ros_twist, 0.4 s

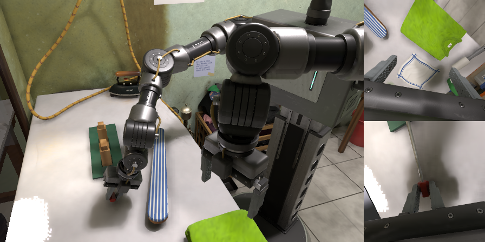R 690 -233 34, 33 -30 -90, -83 37 -42, 21. L 614 155 332, 0 0 -100, 0 100 0, 110. Base. Camera 938 363 763, -56 -60 -57, -74 67 2

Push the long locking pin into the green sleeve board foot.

right_twist: {linear: {x: -0.045, y: -0.100, z: 0.000}, angular: {x: 0.00, y: 0.00, z: 0.00}}
right_gripper: {position: 0.000}
left_twist: {linear: {x: 0.000, y: 0.000, z: 0.000}, angular: {x: 0.00, y: 0.00, z: 0.00}}
left_gripper: {position: 0.110}
cmd_vel: {linear: {x: 0.000, y: 0.000}, angular: {z: 0.000}}
